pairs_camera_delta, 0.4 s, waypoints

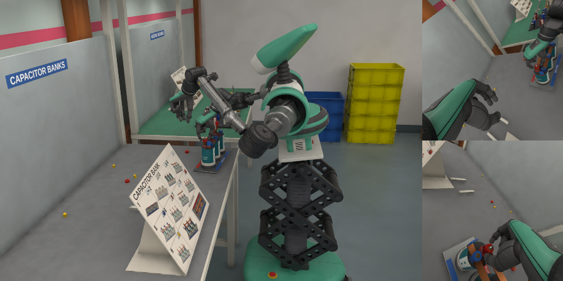R -29 -12 1798, 2 94 35, -97 11 -24, 14, tips 15 26 125, 17 66 126, 7 44 70, -10 41 62, -21 40 56. L -104 -88 1505, 3 93 36, 64 26 -72, 20, tips 15 -29 124, 24 -65 125, 6 -64 125, -10 -40 66, -21 -39 59. Base. Camera 784, -3 -93 -36

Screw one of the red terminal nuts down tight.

R: position x=+0 y=+0 z=+0 grip=-14 thumb thumb_x=-11 thumb_y=+11 thumb_z=-1 index index_x=+11 index_y=-11 index_z=-1 middle middle_x=+0 middle_y=+0 middle_z=+0 ring ring_x=+0 ring_y=+0 ring_z=+0 little little_x=+0 little_y=+0 little_z=+0 | L: position x=+0 y=+0 z=+0 grip=-1 thumb thumb_x=+0 thumb_y=+0 thumb_z=+0 index index_x=+0 index_y=+0 index_z=+0 middle middle_x=+0 middle_y=+0 middle_z=+0 ring ring_x=+0 ring_y=+0 ring_z=+0 little little_x=+0 little_y=+0 little_z=+0 | base forward=+0 left=+0 turn_left=+0.0
